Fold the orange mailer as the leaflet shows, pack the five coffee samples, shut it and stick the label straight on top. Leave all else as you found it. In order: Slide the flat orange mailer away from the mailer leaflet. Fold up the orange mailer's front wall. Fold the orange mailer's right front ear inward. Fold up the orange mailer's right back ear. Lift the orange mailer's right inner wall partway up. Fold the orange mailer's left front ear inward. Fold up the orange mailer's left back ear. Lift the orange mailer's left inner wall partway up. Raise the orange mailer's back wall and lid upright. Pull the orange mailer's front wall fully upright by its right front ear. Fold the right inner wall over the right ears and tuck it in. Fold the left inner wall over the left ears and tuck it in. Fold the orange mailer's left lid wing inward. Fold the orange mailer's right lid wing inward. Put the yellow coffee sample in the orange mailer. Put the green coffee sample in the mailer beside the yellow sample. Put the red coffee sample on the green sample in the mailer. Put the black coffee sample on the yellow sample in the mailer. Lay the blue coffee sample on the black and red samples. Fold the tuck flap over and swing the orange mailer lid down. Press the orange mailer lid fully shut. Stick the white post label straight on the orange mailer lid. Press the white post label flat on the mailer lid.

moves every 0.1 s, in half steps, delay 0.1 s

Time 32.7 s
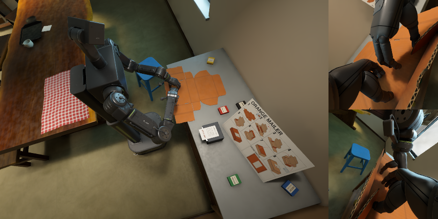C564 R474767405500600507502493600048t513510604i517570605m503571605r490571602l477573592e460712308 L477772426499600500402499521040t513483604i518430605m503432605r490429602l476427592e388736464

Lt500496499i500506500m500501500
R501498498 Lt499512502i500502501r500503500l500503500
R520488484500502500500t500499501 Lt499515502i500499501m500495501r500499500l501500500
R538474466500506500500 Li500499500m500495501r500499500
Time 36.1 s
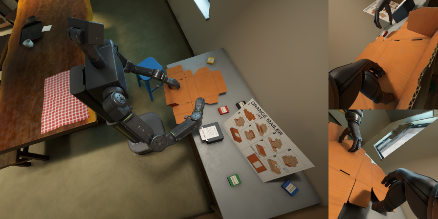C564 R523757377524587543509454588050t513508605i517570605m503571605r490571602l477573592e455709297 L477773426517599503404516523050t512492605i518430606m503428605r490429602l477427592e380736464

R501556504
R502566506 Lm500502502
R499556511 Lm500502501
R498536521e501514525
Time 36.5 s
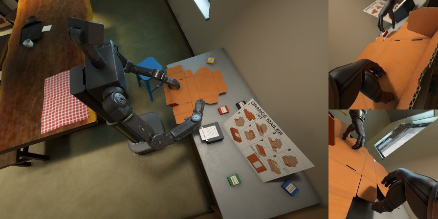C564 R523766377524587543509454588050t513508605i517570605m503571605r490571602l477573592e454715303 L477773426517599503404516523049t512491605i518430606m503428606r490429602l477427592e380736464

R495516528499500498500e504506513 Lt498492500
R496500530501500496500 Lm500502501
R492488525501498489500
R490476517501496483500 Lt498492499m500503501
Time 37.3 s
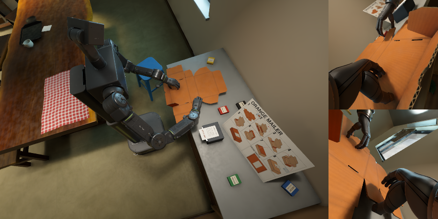C564 R521763384533583545499453588052t512506604i517570605m503571605r490571602l477573592e453715301 L477773426517599503404516523050t512492604i518430606m503429605r490429602l477427592e381736464

R493474533482486503500 L506514507496500530500
R501484539477486513500t501503500 L506514507496500530500
R504492543470486521500t501502500 L504514507496500524500
R507494546470488525500t501502500e566456550
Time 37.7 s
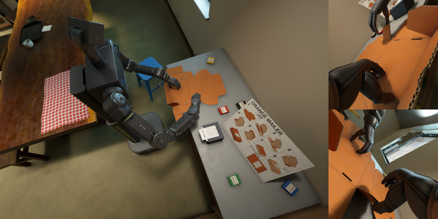C564 R519759389528588538493462592050t513508604i517570605m503571605r490571602l477573592e461709304 L477773426502600501403502523049t512492604i518430605m504429605r490429602l477427592e388736465

R504496551469490521500
R499496556470496512500 L495514505t501504501i499498500
R494502560474500505500 Lt501506501m499501501
R493510562482502501500 Li499497500
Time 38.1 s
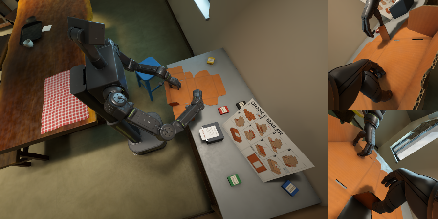C564 R519759397516596522492479597050t513508604i517570605m503571605r490571602l477573592e470703313 L478772426500600500403500523044t511487604i518431605m504430605r490429602l477427592e388735465

R492520560487502499500 Lt501505500i499497500m499501501
R491528557 Lt501505500m499500501
R491536548 Lt501505500i499496500
R491544542t499501500 Lt501504500
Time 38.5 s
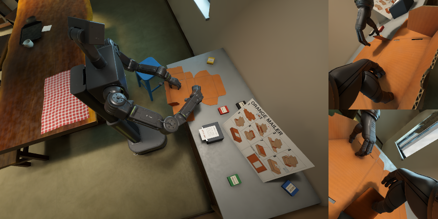C564 R518763407516598515493486599049t513508604i517570605m503571605r490571602l477573592e472704322 L478773426500600500403500523049t512492605i518431605m503430605r490429602l477427592e388735465

R494540531 Lt501501500
R497526518
Lt500499500i499496500m499500502
Lt500498500
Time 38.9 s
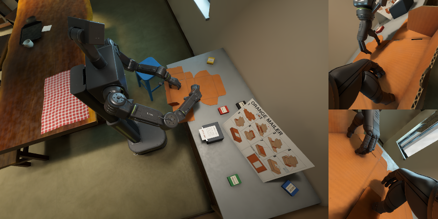C564 R517769412516598515493486599049t512508604i517570605m503571605r490571602l477573592e471707327 L478773426500600500403500523051t513494605i518430605m503430605r490429602l477427592e388735465

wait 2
Lt499499500
Li500499501
R500488494 Lt499499500
R502468479t501500500 Li501499501
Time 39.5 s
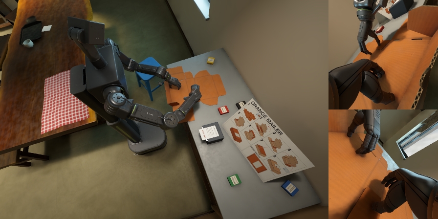C564 R517769411516597515493486599049t512509604i517570605m503571605r490571602l477573592e471707327 L478772426500600500403500523051t512492605i517428605m503430605r490429602l477427592e388735465

R506454461 Li501499500m499499502
R508454446502500499500e505472443 Li501500500
R509462437504500501500t500499500
R510468431506500500500
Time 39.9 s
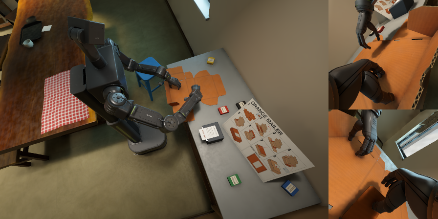C564 R518762404517597516493486599049t513509604i517570605m503571605r490571602l477573592e471703317 L478772427500600500403500523050t512492605i517428606m504430605r490429602l477427592e388735465

R511454437511504501500
R509432452515508502500 Li501500500
R495432454519514503500 Li501501499m498498501
R474460437522522506500
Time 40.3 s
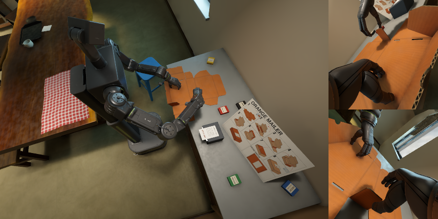C564 R520753394517596522496478598050t513508604i517570605m503571605r490571602l477573592e468699306 L478772426500600500403500523050t512492605i517428606m504430605r490429602l477427592e388735465

R453492415528526511500
R444510404530528512500 Lt501500500m498497502
R441516400530528512500
R439520401530528512500
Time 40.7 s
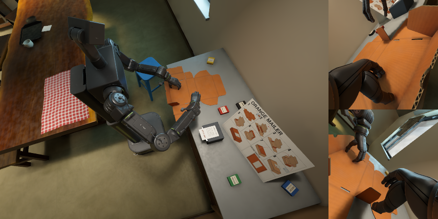C564 R513750380516592535512463592050t513508604i517570605m503571605r490571602l477573592e455700288 L478773426499600500403499523050t512492604i518429605m503430605r490429602l477427592e388735465

R432524405529528508500 Li500501501
R423532411530528504500
R413538420529528498500
R409546428528530494500e327564482 Lm498496502
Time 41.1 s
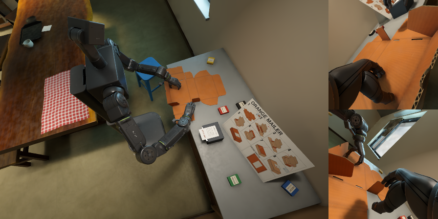C564 R501754364519585549528448581050t513508604i517570605m503571605r490571602l477573592e434703277 L478772426500600500403500523050t513492604i518429605m503430605r490429602l477427592e388735465

R406550431524532491500e304578513
R403554429524532489500e289582547
R419546440518528491500e326560555 Li500502500
R448530463e393534542
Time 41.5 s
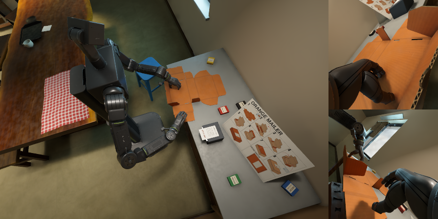C564 R485761352533575557538434565050t513508604i517570605m503571605r490571602l477573592e401715281 L478772426500600500403500523050t513492605i518429606m503430605r490429602l477427592e388735465

R479516485e456514521 Lm499497502
Re488504508
hold
hold
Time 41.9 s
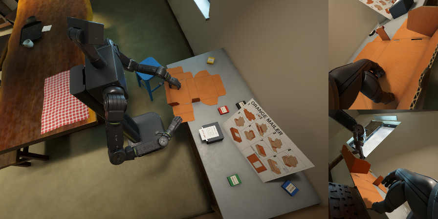C564 R481764349537573557540432561050t513508604i517570605m503571605r490571602l477573592e396717284 L478772426500600500403500523050t513492605i518429605m503430605r490429602l477427592e388735465

Re494508508
Re480520526
Re471534544 Li499502500m499496502
R499500504500500500500e465542560
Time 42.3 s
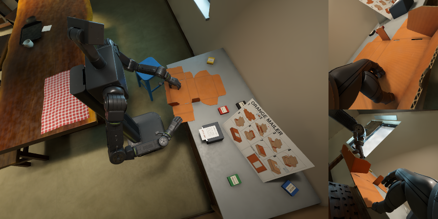C564 R481764349537573557540432561050t513508604i517570605m503571605r490571602l477573592e393720287 L478772426500600500403500523050t513492605i518430605m503430605r490429602l477427592e388735465

Re466544570
Re475536559
hold
hold
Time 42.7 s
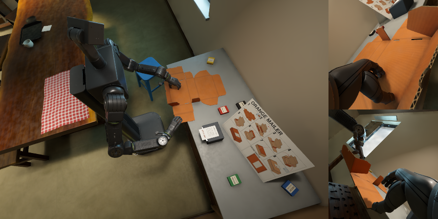C564 R481764349537573557540432561050t513508604i517570605m503571605r490571602l477573592e389726297 L478772426500600500403500523050t513492605i517430605m503429605r490429602l477427592e388735465

Li500501500
hold
hold
R501528504
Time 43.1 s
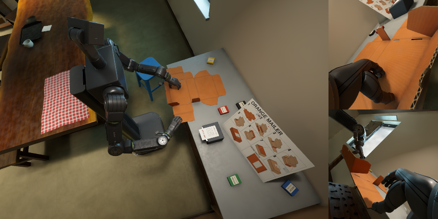C564 R481764349537573557540432561050t513508604i517570605m503571605r490571602l477573592e388726297 L478772426500600500403500523050t513492605i518430605m503429605r490429602l477427592e388735465

R502554506
R506568513
R509560518 Lm500496502
R516538527
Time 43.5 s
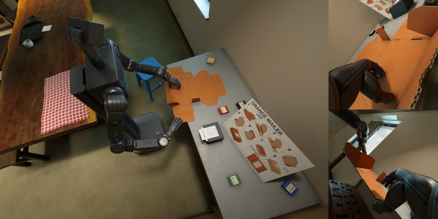C564 R481774350537573558540431561050t513508604i517570605m503571605r490571602l477573592e391730303 L478772426500600500403500523050t513492605i518430605m503429605r490429602l477427592e388735465

R519516530
R519492530 Lm499496502
R513474525
R509456516498498501500
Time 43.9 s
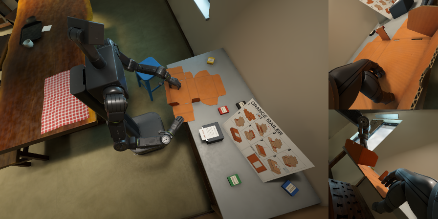C564 R484774355537573557540432561050t513508604i517570605m503571605r490571602l477573592e394732305 L478772427500600500403500523050t513492605i518430605m504429605r490429602l477427592e388735465

R503442512498494501500
R500428516496488501500
R497418528495482504500e525468439
R496416538491478505500e543462432
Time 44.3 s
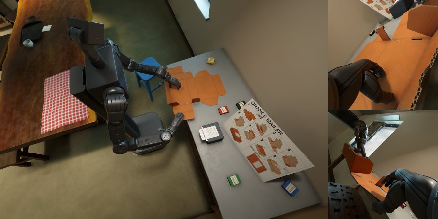C564 R484762357533575558537434565051t513507604i517570605m503571605r490571602l477573592e395728297 L478772426500600500403500523050t513492605i518430605m504429605r490429602l477427592e388735465

R493418550488474508500t500501500e560458431
R493426562484472509500e580458438
R491432573479472508500t500502500
R492446583474472509500
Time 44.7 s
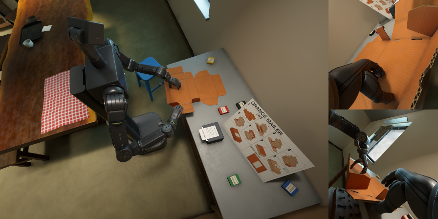C564 R483749367520582554528442576051t512507604i517570605m503571605r490571602l477573592e408720286 L478772426500600500403500523050t513492605i518430605m503429605r490429602l477427592e388735465

R491456588470474511500
R492468591465476510500
R493478593463478510500 Li500500499
R494490597461480509500t501503500
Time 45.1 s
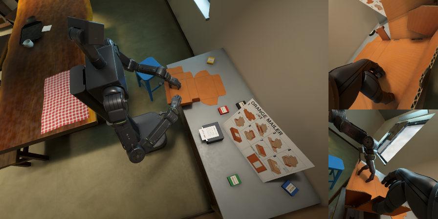C564 R480744382508592539518460590051t512507604i517570605m503571605r490571602l477573592e427719288 L478772426500600500403500523050t513492605i518430605m503429605r490429602l477427592e388735465

R495500593462484506500e587536596
R496502568474490503500 Li500499501
hold
Rt500503500 Lt499500500
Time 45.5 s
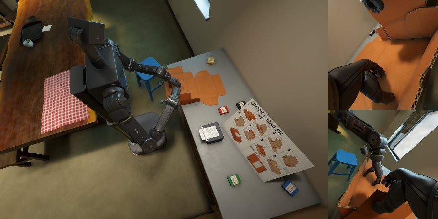C564 R480744394503597522512477597050t513508604i517570605m503571605r490571602l477573592e439724301 L478772427500600500403500523050t513492605i518429605m504430605r490429602l477427592e388735465

R501498498500500500500
R507498473498502501500 Lm498496502
R516498446498504501500
R522494423498508501500
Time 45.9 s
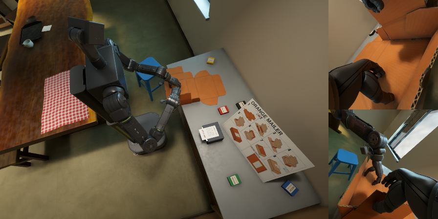C564 R481744390503598522513478597049t513509604i517570605m503571605r490571602l477573592e438722298 L478772427500600500403500523050t512492604i517429605m504429605r490429602l477427592e388735465

R525486412498512501500
R530470408498518501500
R532458412498520501500t500500501 Lm498495502
R525466439498516501500t500499500 Li501500500
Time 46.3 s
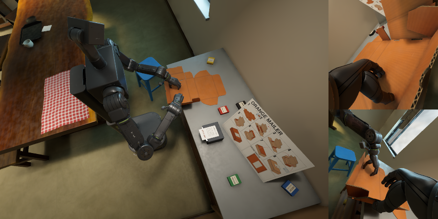C564 R486739374505598521522479595048t513510605i517570605m503571605r490571602l477573592e435714286 L478772426500600500403500523050t512492604i517429605m503429605r490429602l477427592e388735465

Rt500498500
Li501501500
R501498502
hold
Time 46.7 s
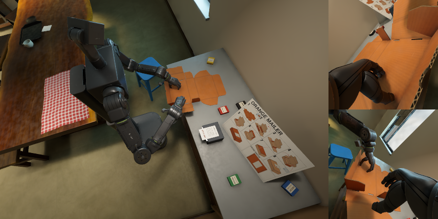C564 R487737370505598520526479594050t513508605i517570605m503571605r490571602l477573592e434711283 L478772426500600500403500523050t512492604i518429605m503429605r490429602l477427592e388735465

R500500506500502500500 L497508505
R495506526500514500500 L497472505
R489510549502530499500e484548538 L496432507
R483512567503540497500e473568559 L489398513500502500500m500499500
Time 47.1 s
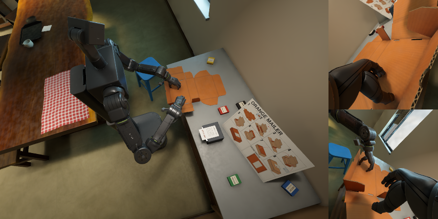C564 R487738373507598520533479592050t513508605i517570605m503571605r490571602l477573592e434714285 L478768427498600501403498523052t512492604i518430605m502425607r490429602l477427592e389735465

R481512572503546495500 L472392526498504494500i499500500m501503499e500472558
R479510572503546495500 L448418550496508485500m502504498e456458593
R479512572503546497500 L427450572492512477500e406444609
R479512574505546496500 L412478585490514472500e367430610
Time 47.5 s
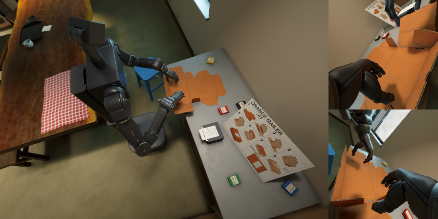C564 R484740385514597519556477580050t513508605i517570605m503571605r490571602l477573592e427728300 L471754434506600498404506527050t512492604i517430605m503429605r490429602l477427592e383729478

R481514574503546497500 L411492589490516472500e358412602
R481520574501546498500 L423510582494514479500e385408586
R485530571498546501500 L445530569498512492500e430422563
R488558561493540510500 L481556545505508511500
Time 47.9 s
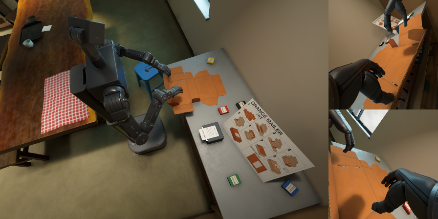C564 R482744398519597516576475561050t513508605i517570605m503571605r490571602l477573592e419738320 L458755448519598493408520534050t512492604i517430605m504429605r490429602l477427592e363715494

R493586548486530518500e493514571 L512568521509504524500
R498610530481518528500e531500531 L520552505508502523500
R502618514480508533500e552492508 L514526498
R502604501483502528500e541492505
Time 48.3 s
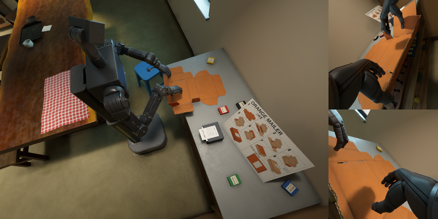C564 R481761405506600504586493551050t513508605i517570605m503571605r490571602l477573592e421739328 L460764452507600497407508536050t512492604i517430605m504429605r490429602l477427592e368716494

R499580498488500518500
R498556499494500510500
R498540499
R499524498
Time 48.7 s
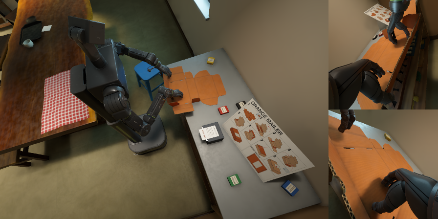C564 R481772405498600499586502551049t513508605i517570605m503570605r490571602l477573592e423739329 L459764452507600497407507536050t512492604i517430605m504429605r490429602l477427592e368716494

hold
Ri501501501
Rm501501501
Ri501502501
Rt499500500 L504498499501502502500
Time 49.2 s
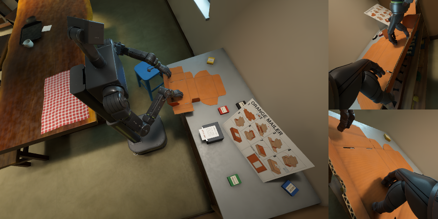C564 R481772405499600500586501551049t513508605i517569605m503570605r490571602l477573592e423739329 L459764451507600497407507536050t512492604i517430605m504429605r490429602l477427592e368716493

Rm500502502 L519490501501514502500
L537482500500526500500
L546476495500536500500
Ri501503501 L544476486500542500500
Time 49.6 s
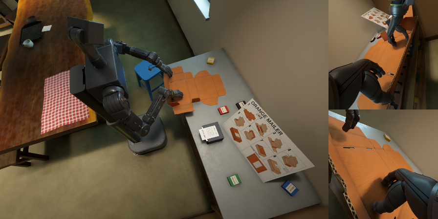C564 R481772405500600500586500551049t512508605i517569605m503570605r490571602l477573592e422739329 L464762451506600497412507548051t512493605i517430605m504429605r490429602l477427592e375715496

L539480477500544500500t500499500
Rm500503502 L535482469500544500500
L531488462500542500500
Ri501504500 L527492457500542500500t501497500
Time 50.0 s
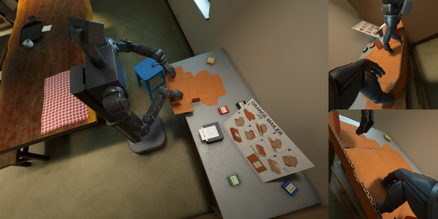C564 R481772405500600500586500551049t512508605i517569606m503570605r490571602l477573592e422739329 L470759447505600496428507569052t512494604i517430605m504429605r490429602l477427592e386714496

L524500452500542500500t501496500
Ri501505500m501504501 L522504446498542501500
L517512441500540500500t501496500
L510518439500538500500t501496500
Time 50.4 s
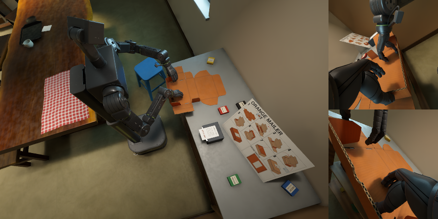C564 R481772405500600500586500551049t512508605i518570605m504570605r490571602l477573592e422739329 L473759438504600494448507585051t512493604i517430605m504429605r490429602l477427592e396716493

Rm500504501 L502524441500532500500t501496500
Ri501505500 L495526443500526500500t501496500
L485530446500520500500
L478530452500516500500
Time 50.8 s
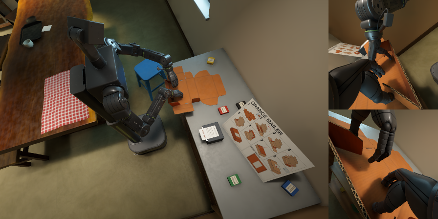C564 R481772405500600500586500551050t512508605i518570605m504570605r490571602l477573592e422739329 L473764428503600494464507593049t513491604i517430605m504429605r490429602l477427592e401719487

L483522467
Ri501505500 L489512484
Rm500504502 L496504495498502501500t500499500
Ri501505500 Lt500500501
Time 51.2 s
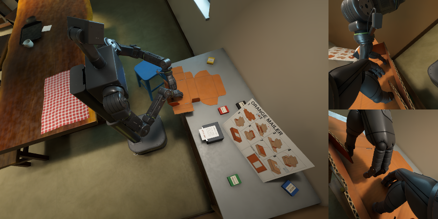C564 R481772405500600500586500551050t512508605i518570605m504571605r490571602l477573592e422739329 L470766424502600494468507594048t513490604i517430605m504429605r490429602l477427592e401720486

hold
L502500501500500500500t500501500
Ri500506501
L505498505
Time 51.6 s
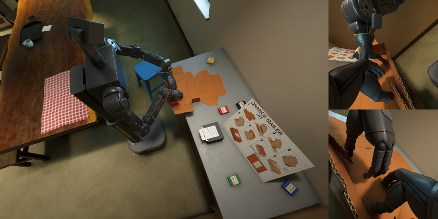C564 R481772405500600500586500551050t512508605i518570605m504570605r490571602l477573592e422739329 L470766424502600493468507595048t512490605i517430605m504429605r490429602l477427592e401720486

Rm499505502 L517486522500496500500t501501500
L527472546500494500500
L522462564500492500500t501502500
Ri501506499 L508456573500492500500
